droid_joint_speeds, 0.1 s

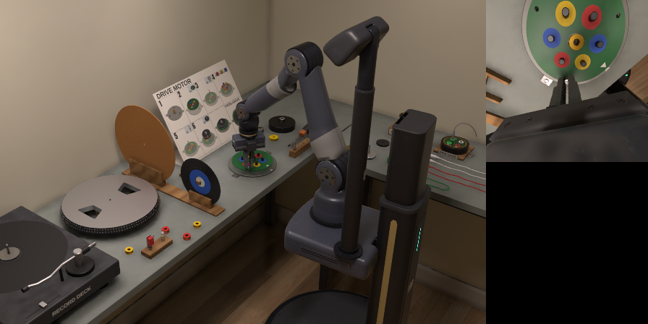R joints 11 30 101 0 49 -149, 443 -75 43, 0 0 -100, -66 -75 1, 8. Torso joints 428. Base. Camera -624 1637 1261, 46 -72 -51, -84 -54 0

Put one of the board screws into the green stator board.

[0.00, 0.04, 0.01, 0.00, -0.05, 0.00, 1.00, 0.000, 0.000, 0.000, 0.00]
